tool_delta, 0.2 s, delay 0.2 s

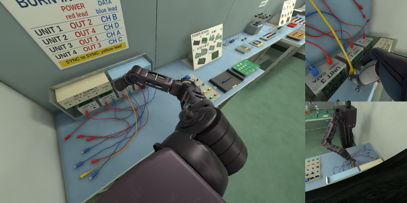R -196 494 462, -27 67 69, -78 26 -56, 2, tips 13 29 105, 14 49 106, 5 38 52, -9 36 47, -18 35 43. Base. Head -45 55. Camera 1525, 0 82 57, 100 0 0

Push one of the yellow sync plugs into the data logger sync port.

R494500505502498502498t502515495i503484494m500500500r500500500l500500500 B500500500 E500500
